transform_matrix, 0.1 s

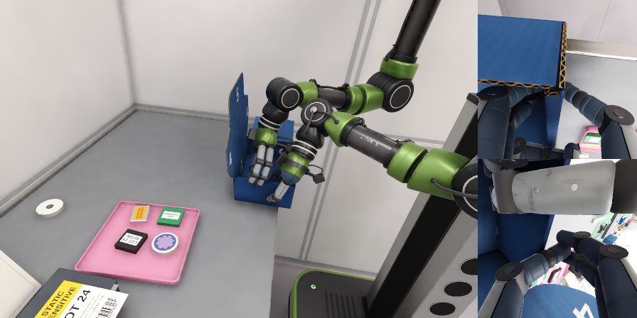R 445 82 87, 7 78 -63, -37 60 71, 0, tips 0 6 140, 12 8 146, -12 7 147. L 398 69 38, 38 -8 -92, 4 100 -7, 6, tips 0 10 144, 12 -13 146, -12 -12 147. Base. Camera 412 665 512, 11 -84 -53, -98 -17 6
right matrix: -0.925 -0.373 0.069 0.445 -0.185 0.603 0.776 0.082 -0.331 0.706 -0.626 0.087; gripper: 0.000; thumb: 0.000 0.006 0.140; index: 0.012 0.008 0.146; middle: -0.012 0.007 0.147
left matrix: -0.924 0.037 0.381 0.398 0.005 0.997 -0.083 0.069 -0.383 -0.075 -0.921 0.038; gripper: 0.006; thumb: 0.000 0.010 0.144; index: 0.012 -0.013 0.146; middle: -0.012 -0.012 0.147
base: 0.000 0.000 0.000

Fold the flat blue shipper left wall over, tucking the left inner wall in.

right matrix: -0.929 -0.365 0.059 0.441 -0.188 0.604 0.775 0.081 -0.318 0.709 -0.630 0.067; thumb: 0.000 -0.002 0.144; index: 0.012 0.004 0.145; middle: -0.012 0.003 0.146
left matrix: -0.924 0.037 0.381 0.398 0.005 0.996 -0.085 0.068 -0.382 -0.077 -0.921 0.037; gripper: 0.000; thumb: 0.000 0.004 0.141; index: 0.012 -0.011 0.145; middle: -0.012 -0.005 0.144
